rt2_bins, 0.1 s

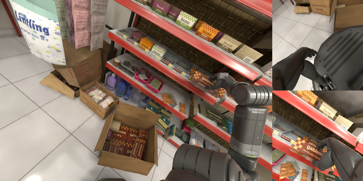R 206 -705 832, 27 -45 -86, 23 -83 50, 38, tips 15 22 124, 23 75 125, 7 75 125, -10 43 56, -22 42 51. L 170 131 304, -35 -13 -93, -91 28 31, 96, tips 15 12 123, 21 -106 124, 4 -106 125, -13 -107 122, -28 -104 102. Base. Head -48 29. Camera 284 -70 1051, 30 -65 -70, -66 -67 34

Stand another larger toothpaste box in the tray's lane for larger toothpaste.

0 128 126 130 127 128 127 193 128 128 128 128 128 128 128 128 128 128 128 128 128 128 128 128 128 128 128 128 128 0 128 128 128 128 128 128 128 128 128 128 128 128 128 128 128 128 128 128 128 128
